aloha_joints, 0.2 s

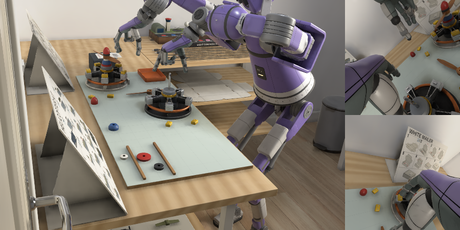R joints 159 34 -116 93 84 -98 111, 583 -219 214, 0 0 -100, 50 -87 0, 66, tips 15 6 125, 23 88 126, 6 87 125, -10 40 66. L joints 146 24 -98 112 74 -65 65, 501 -56 175, 4 0 -100, -87 50 -3, 71, tips 15 12 123, 15 -106 124, 6 -43 75, -10 -40 66. Torso joints 311. Base. Camera 1420 1081 675, -58 -70 -43, -79 62 6
[2.554, 0.418, -1.704, 1.954, 1.293, -1.140, 1.135, 0.74, 0.015, 0.012, 0.123, 0.015, -0.106, 0.124, 0.006, -0.043, 0.075, -0.010, -0.040, 0.066, 2.777, 0.591, -2.027, 1.628, 1.464, -1.706, 1.930, 0.69, 0.015, 0.006, 0.125, 0.023, 0.088, 0.126, 0.006, 0.087, 0.125, -0.010, 0.040, 0.066, 0.311, 0.000, 0.000, 0.000]

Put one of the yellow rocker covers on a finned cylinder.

[2.545, 0.356, -1.705, 1.948, 1.266, -1.166, 1.213, 0.53, 0.015, -0.005, 0.125, 0.015, -0.094, 0.125, 0.006, -0.043, 0.075, -0.010, -0.041, 0.065, 2.777, 0.592, -2.028, 1.628, 1.463, -1.706, 1.930, 0.69, 0.015, 0.005, 0.125, 0.023, 0.088, 0.126, 0.006, 0.087, 0.125, -0.010, 0.040, 0.066, 0.311, 0.000, 0.000, 0.000]
